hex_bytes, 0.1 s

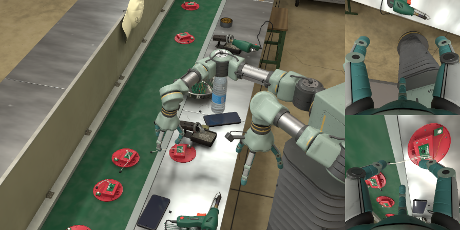R -2 1324 1479, -9 100 4, 58 8 -81, 79, tips 0 -47 146, 42 24 147, -42 24 147. L 281 1093 1114, 0 100 0, -50 0 86, 142, tips 0 82 147, 71 -41 147, -71 -41 147. Camera 1402, 1 63 78, 100 -2 0

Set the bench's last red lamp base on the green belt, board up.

8918688007FC830717714800800800800800800800800800800800800800800800000800800800800800800800800800
